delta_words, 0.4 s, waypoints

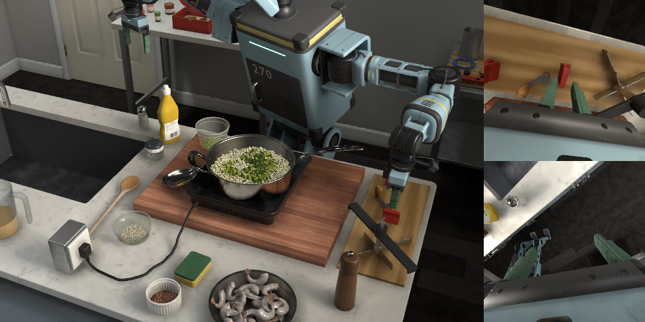R -402 903 2091, 0 100 0, -70 0 71, 110. L 442 1065 1339, -1 100 -1, -41 -2 -91, 27. Base. Camera 1152, 0 57 82, 100 0 0

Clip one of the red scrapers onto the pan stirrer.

R right 0 L left 2 down 2 away 1 tipaway 1 B500500500
